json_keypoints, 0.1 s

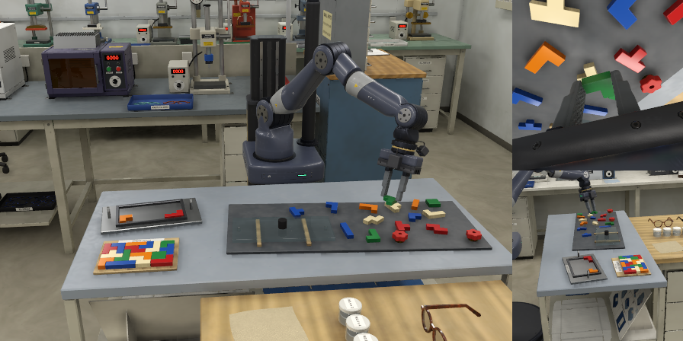R 619 258 86, 21 -23 -95, 74 68 0, 35. Base. Camera 1923 -259 716, -92 9 -38, 10 99 0
{"arm": {"points": [594.5, 285.4, 200.3, 599.2, 239.6, 86.2, 639.5, 276.4, 86.1]}, "base": [0.0, 0.0, 0.000]}

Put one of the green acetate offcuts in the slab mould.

{"arm": {"points": [590.1, 225.4, 200.4, 579.0, 181.5, 86.5, 625.7, 198.5, 86.2]}, "base": [-0.1, 0.2, 0.000]}
